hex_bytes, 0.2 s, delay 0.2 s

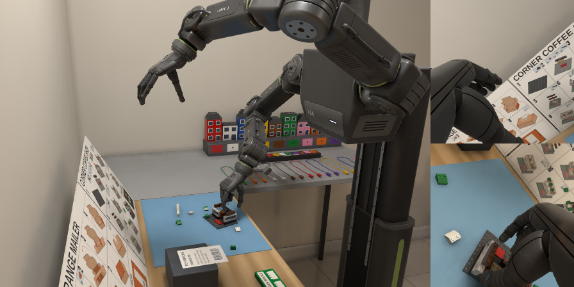R 63 550 1116, 1 100 -1, -85 1 -53, 27, tips 12 12 105, 13 67 106, 6 37 62, -9 34 54, -18 33 50. L -129 163 919, 0 100 0, 96 0 27, 81, tips 13 10 103, 18 -89 104, 3 -90 105, -11 -90 102, -24 -88 86. Base. Camera 1412, 0 29 96, 100 -1 0

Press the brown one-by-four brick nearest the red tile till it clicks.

7FE7DF8197FF8207F0A978008008008008008008008008008007F38058008008008048027FF800800800000800800800800800800800800800800800800800800800800800800
